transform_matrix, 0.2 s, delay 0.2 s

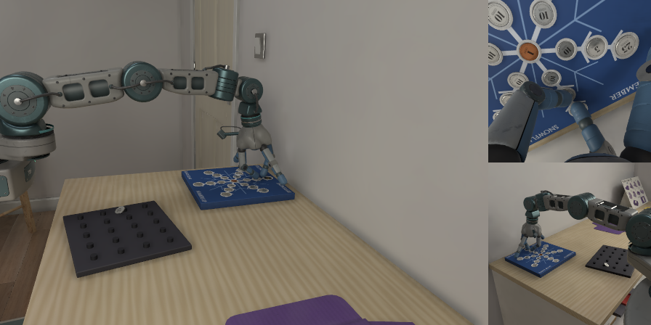R 793 -107 37, 19 2 -98, 97 17 19, 6, tips 0 -9 154, 124 0 138, 0 16 158, -124 0 138. Base. Camera 321 -1077 403, 38 88 -29, 92 -39 3
matrix: -0.170 0.967 0.190 0.793 0.985 0.168 0.023 -0.107 -0.009 0.192 -0.981 0.037; gripper: 0.006; thumb: 0.000 -0.009 0.154; index: 0.124 0.000 0.138; middle: 0.000 0.016 0.158; ring: -0.124 0.000 0.138
base: 0.000 0.000 0.000

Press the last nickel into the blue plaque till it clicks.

matrix: -0.166 0.969 0.184 0.794 0.986 0.164 0.024 -0.106 -0.007 0.186 -0.983 0.036; gripper: 0.020; thumb: 0.000 -0.024 0.161; ring: -0.123 0.000 0.139
